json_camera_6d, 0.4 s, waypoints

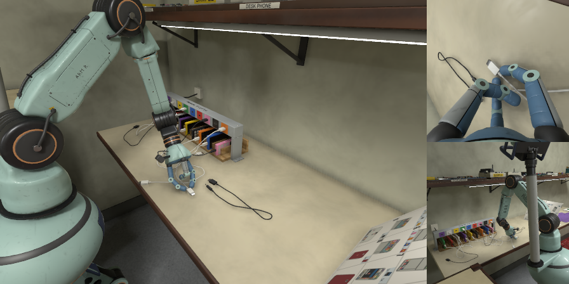R -88 153 833, 34 93 -10, -45 25 86, 23, tips 0 29 103, 14 5 145, -14 5 145. Base. Camera 536, 1 -89 -46
{"arm": {"position": [-0.088, 0.153, 0.833], "rotation": [-0.824, 0.251, -0.509, -0.451, 0.254, 0.856], "gripper": 0.023, "thumb": [0.000, 0.029, 0.103], "index": [0.014, 0.005, 0.145], "middle": [-0.014, 0.005, 0.145]}, "base": [0.000, 0.000, 0.000]}

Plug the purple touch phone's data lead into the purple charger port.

{"arm": {"position": [-0.088, 0.157, 0.834], "rotation": [-0.824, 0.248, -0.509, -0.452, 0.252, 0.855], "gripper": 0.019, "thumb": [0.000, 0.030, 0.103], "index": [0.003, 0.002, 0.145], "middle": [-0.003, 0.002, 0.145]}, "base": [0.000, 0.000, 0.000]}
